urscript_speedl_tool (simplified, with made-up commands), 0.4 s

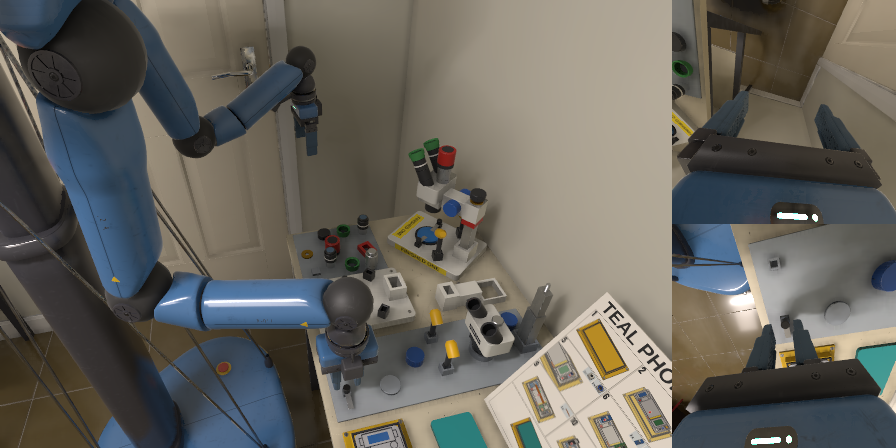R 8 740 439, -1 100 5, 97 0 23, 27. L -92 639 1103, 0 100 0, -35 0 94, 94. Base. Camera 801, -1 65 76, 100 1 0

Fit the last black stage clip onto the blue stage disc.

right: speedl(in_tool([-0.002, 0.000, 0.012, 0.00, 0.00, 0.00]), a=5)
right: rq_move(181)
left: speedl(in_tool([0.000, 0.000, 0.000, 0.00, 0.00, 0.00]), a=5)
left: rq_move(0)
set_base([0.000, 0.000, 0.000])
